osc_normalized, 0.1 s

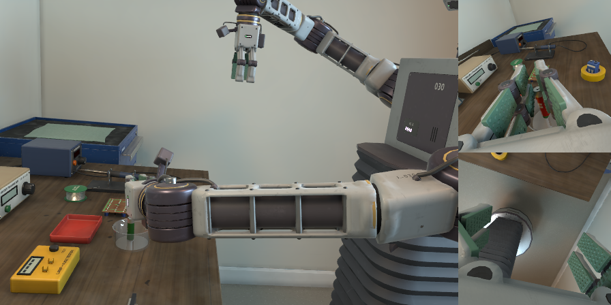R 562 -166 339, 0 0 -100, 0 -100 0, 112. L 789 191 129, 34 -92 -20, -93 -35 4, 13. Camera 695 908 389, -11 -97 -23, -99 8 10

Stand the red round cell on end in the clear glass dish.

[0.000, 0.000, 0.000, 0.000, 0.000, 0.000, -1.00, 0.001, 0.019, -0.015, -0.089, -0.056, 0.006, 1.00]
